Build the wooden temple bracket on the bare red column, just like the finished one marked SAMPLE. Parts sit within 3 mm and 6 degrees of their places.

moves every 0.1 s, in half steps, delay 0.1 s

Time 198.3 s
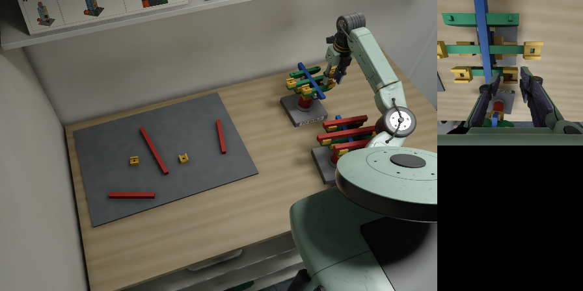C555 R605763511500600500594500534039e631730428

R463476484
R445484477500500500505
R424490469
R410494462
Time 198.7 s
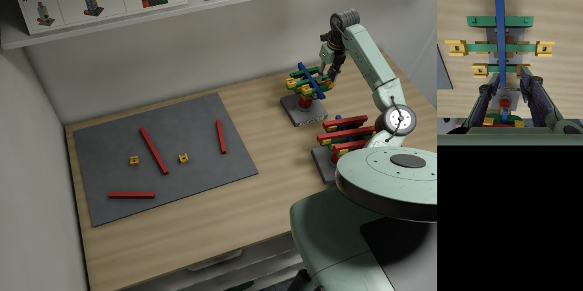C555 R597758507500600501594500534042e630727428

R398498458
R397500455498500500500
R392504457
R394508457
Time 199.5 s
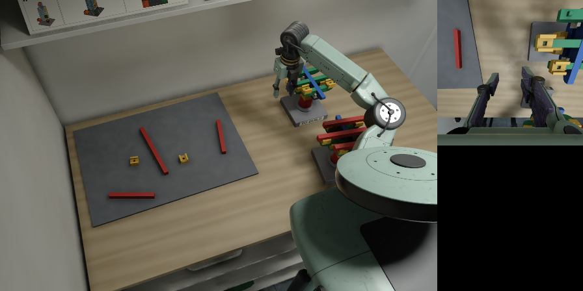C555 R555760489500600500594500534044e621724432

R398518458
R396518457
R396520457
R396522457
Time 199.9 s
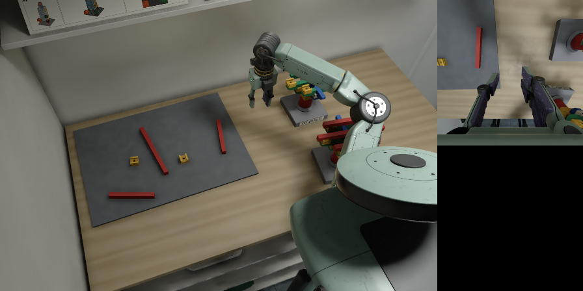C555 R533763480501600500594500534044e611723436

R396524457
R398526458
R400528458
R398530458
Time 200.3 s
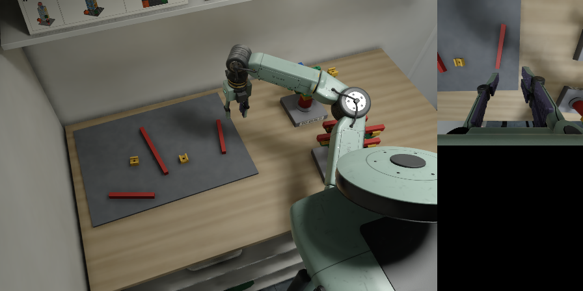C555 R512769471500600500594500534044e598723441

R396534457
R400536460
R402542460
R404548460
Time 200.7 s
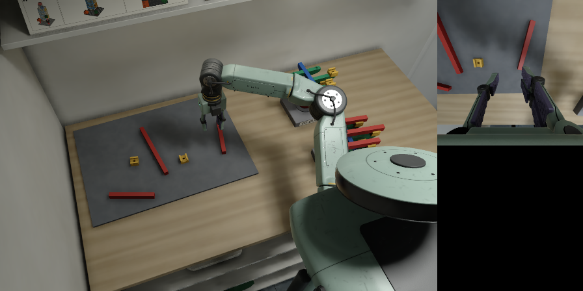C555 R491776462501600500594500534044e581724444

R410552462e423530507
R416556465
R432562472
R447562477
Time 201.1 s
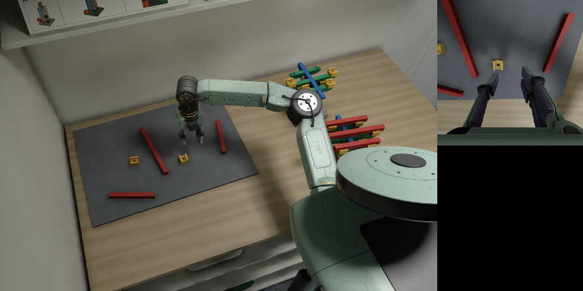C555 R475785455501600499594500534044e565730445

R467558486
R480552493
R492536498
R498524500
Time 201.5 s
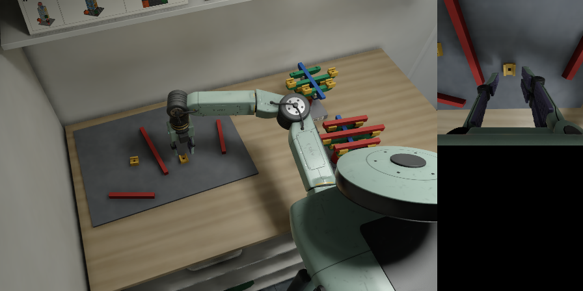C555 R467798452500600500594500534044e557736445

R500514500500502500500
hold
R500502500
hold
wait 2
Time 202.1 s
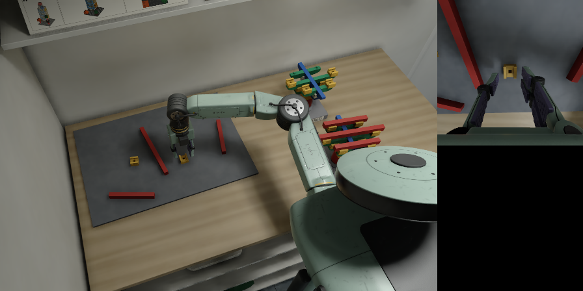C555 R467801451500600500594500533044e557737446

R500514500
R500528500
R500536500
R500534500
R500530500
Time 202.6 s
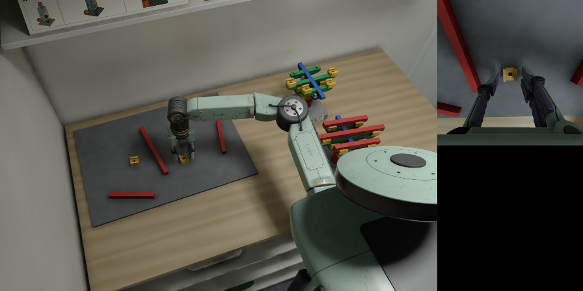C555 R467805451500600500594500533044e557739446

R500522500
R500512500
hold
hold
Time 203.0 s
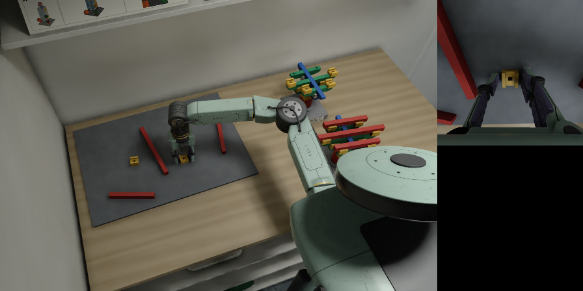C555 R467810451500600500594500533044e557742446

R500502500500500500460
R500500500500500500460
R500500500500500500460
R500500500500500500460
hold
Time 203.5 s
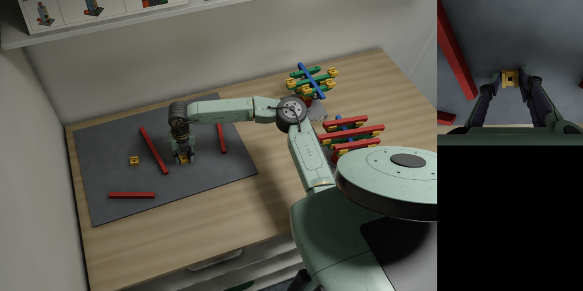C555 R467810451500600500594500533034e557742447

hold
hold
hold
hold
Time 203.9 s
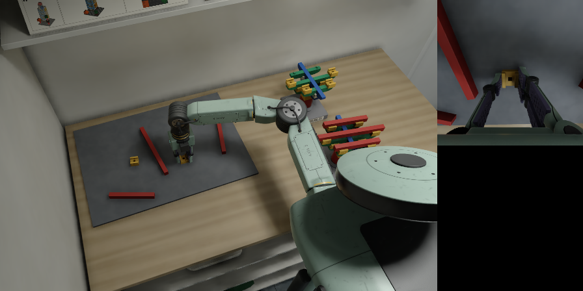C555 R467810451500600500594500533030e557742447

hold
R502482500500502500500
R504460502500506500500
R511436509502512500500
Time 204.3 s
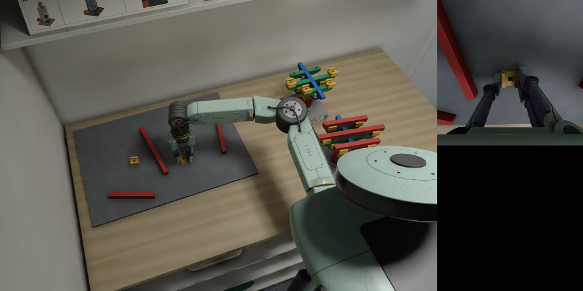C555 R467810451500600499594500533029e557741446

R521424515500518500500
R538416526500524500500
R554414537500530500500
R567422544500532500500
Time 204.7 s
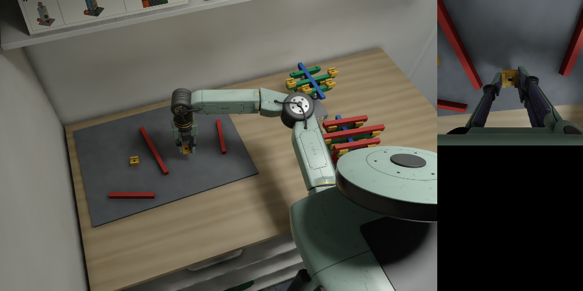C555 R471795455500600500598500521029e562733445

R573428551498534500500
R579438553498534498500
R581444555500536498500e559478494
R584450559500538498500e560500500
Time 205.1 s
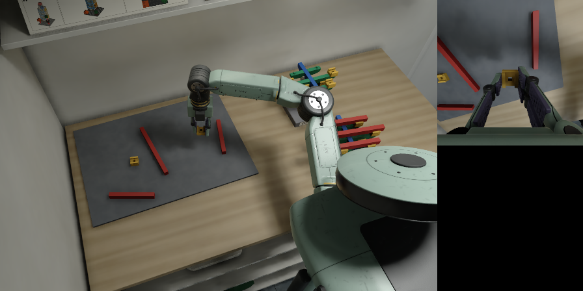C555 R484781463499600500600501501029e574725444

R586454562500538500500e558504500
R586462562500538500500e555496493
R588462562500538498500
R590466562500538498500
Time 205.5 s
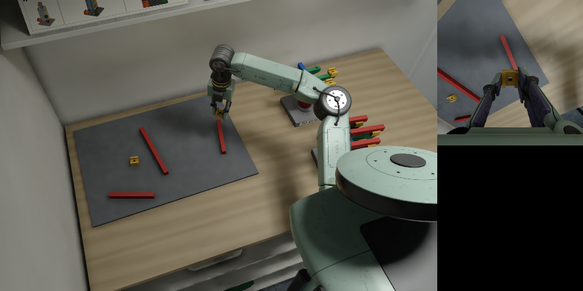C555 R503770477499600500596501471029e586725444

R590468562500538500500
R590472562500538500500
R592474562500540500500
R590478562500538498500
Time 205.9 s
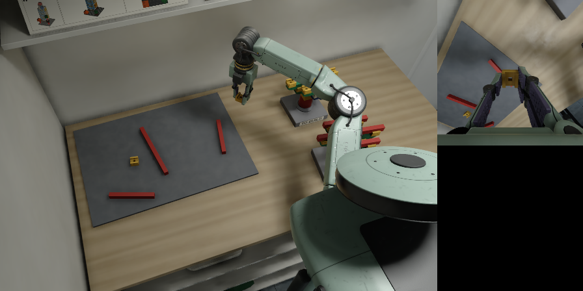C555 R520764488499600500586501449029e596722441

R594480566500538498500
R592482564500536498500
R592486564500536500500
R592490564502534500500
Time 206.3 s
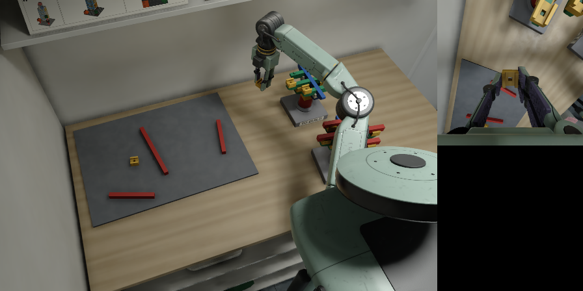C555 R541759503500600499567500426029e600721439

R594492564502532498500
R586496560502528498500
R581500557500526498500
R569508548500522498500
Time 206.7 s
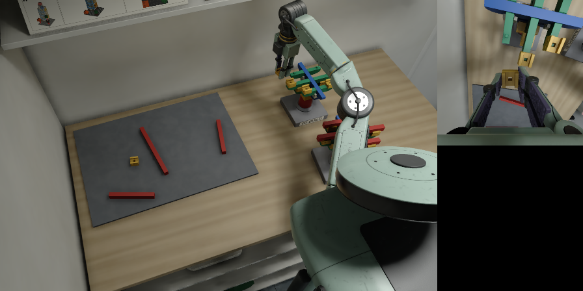C555 R560757516499600500548500412029e600722440

R556514540502516498500
R538518528502512498500
R523522517502508500500
R511524509500504500500
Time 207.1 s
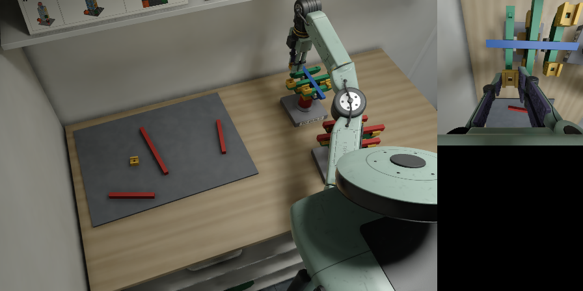C555 R572759525500600500536500407029e596725442

R504518502
R498510500
R498504500
hold
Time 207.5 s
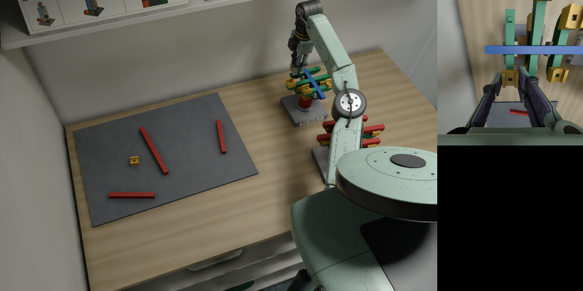C555 R573763526500600500534500406029e598727443

hold
R500504500
R500506500
R500510500
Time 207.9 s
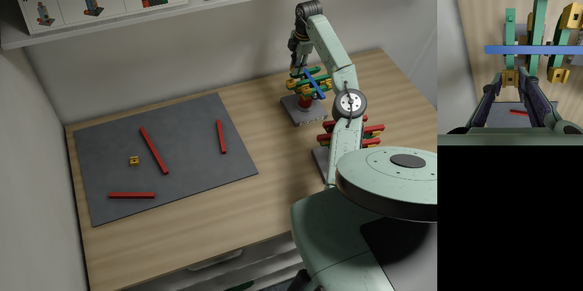C555 R573764526500600500534500406029e598727443

R500510500
R500510500
R500508500
R500506500
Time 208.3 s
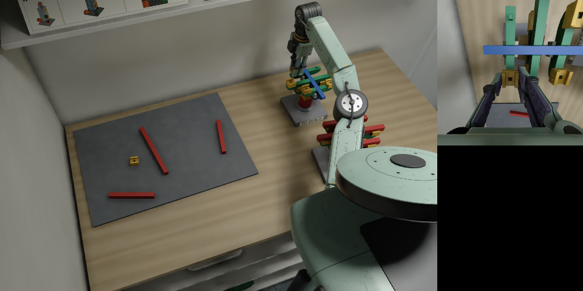C555 R573766526500600500535500406029e599728443

R500506500
R502506500
R502506500
hold
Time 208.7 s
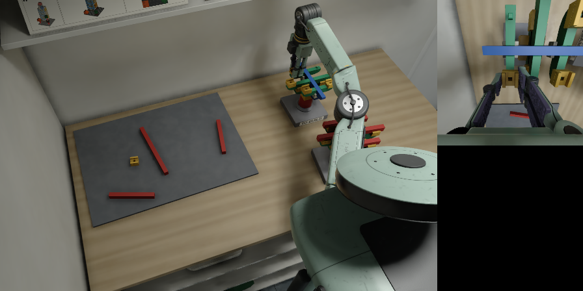C555 R573767526500600500535500406029e600728443

hold
hold
R500500500500502500510
hold
hold
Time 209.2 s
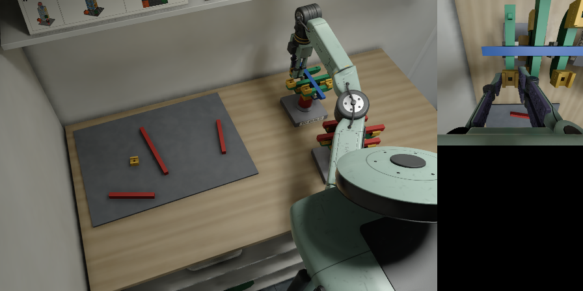C555 R573767526500600500534500406032e600728443

hold
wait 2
R500484500
R498466500
R494458498500498500500
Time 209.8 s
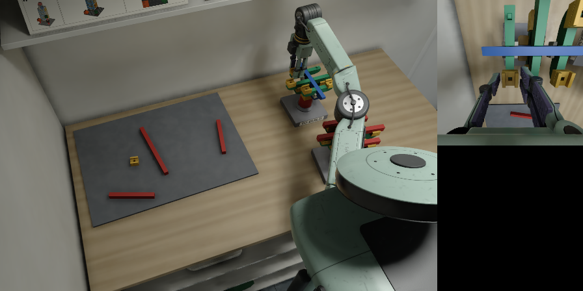C555 R574766526500600500534500406039e600728443

R486464493500496500500
R469474486500492498500
R449482475500488498505
R428492463500484498500
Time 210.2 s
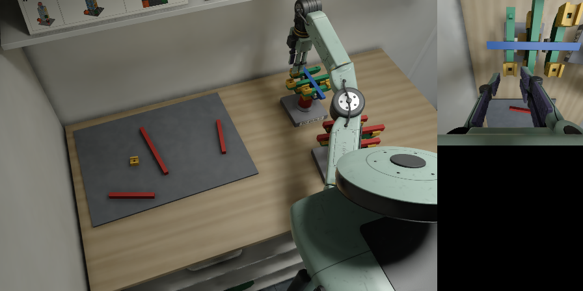C555 R571759525500600500536500407039e596725442

R415498457502482498500
R403506452502480498500
R397512449500476500500
R397516449500474500500
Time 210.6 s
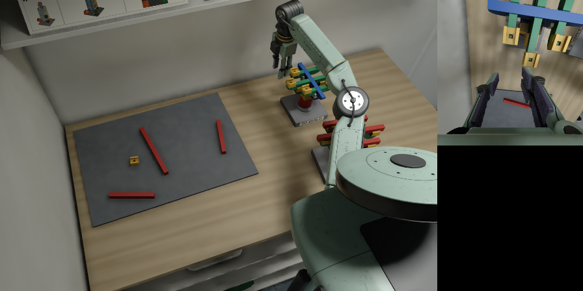C555 R554758516502600501548500412044e597722440

R397518449500474500500
R397520447500474498500
R399520450500474498500
R397522449500472500500
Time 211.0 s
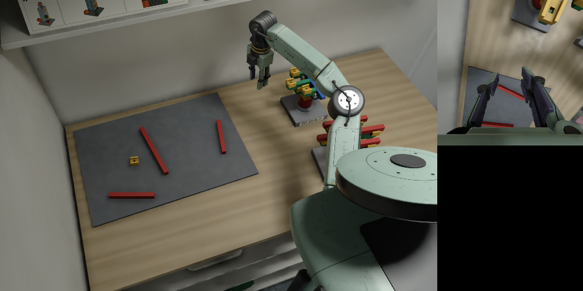C555 R533762505502600502563500422044e593721441

R397524449502470500500
R397526449502470498500
R397526449502470498500
R399528450502470500500
